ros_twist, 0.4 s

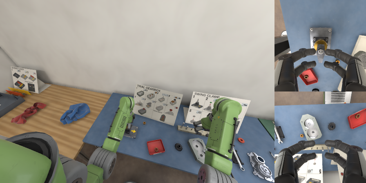R 486 -307 230, 0 0 -100, 0 100 0, 22, tips 18 -19 131, 18 19 130, -18 19 130, -18 -19 131. L 483 178 125, 0 0 -100, 100 0 0, 21, tips 18 18 130, 18 -18 131, -18 -18 130, -18 18 130. Base. Camera 114 20 835, 72 18 -67, 24 -97 0

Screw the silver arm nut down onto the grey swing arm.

right_twist: {linear: {x: 0.000, y: 0.000, z: 0.000}, angular: {x: 0.00, y: 0.00, z: 0.00}}
right_gripper: {position: 0.022}
right_thumb: {thumb_x: 0.000, thumb_y: 0.000, thumb_z: 0.000}
right_index: {index_x: 0.000, index_y: 0.000, index_z: 0.000}
right_middle: {middle_x: 0.000, middle_y: 0.000, middle_z: 0.000}
right_ring: {ring_x: 0.000, ring_y: 0.000, ring_z: 0.000}
left_twist: {linear: {x: 0.030, y: 0.017, z: 0.001}, angular: {x: 0.00, y: -0.01, z: 2.07}}
left_gripper: {position: 0.021}
left_thumb: {thumb_x: 0.000, thumb_y: 0.000, thumb_z: 0.000}
left_index: {index_x: 0.000, index_y: 0.000, index_z: 0.000}
left_middle: {middle_x: 0.000, middle_y: 0.000, middle_z: 0.000}
left_ring: {ring_x: 0.000, ring_y: 0.000, ring_z: 0.000}
cmd_vel: {linear: {x: 0.000, y: 0.000}, angular: {z: 0.000}}
